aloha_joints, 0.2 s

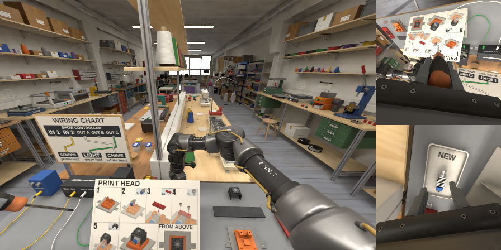R joints 92 14 -109 69 -71 5 48, 629 -165 77, 7 1 -100, -99 -13 -7, 46. L joints 131 63 -91 123 -69 38 122, 429 262 431, 20 -55 -81, 75 62 -23, 31. Torso joints 836. Base. Camera 136 -34 667, 85 -33 -40, -36 -93 0
[2.292, 1.100, -1.582, 2.138, -1.208, 0.655, 2.136, 0.28, 1.599, 0.250, -1.894, 1.198, -1.234, 0.092, 0.836, 0.42, 0.836, 0.000, 0.000, 0.000]

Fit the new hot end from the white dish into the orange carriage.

[2.279, 1.107, -1.581, 2.153, -1.199, 0.642, 2.141, 0.00, 1.587, 0.199, -1.938, 1.109, -1.235, 0.155, 1.110, 0.42, 0.843, 0.000, 0.000, 0.000]
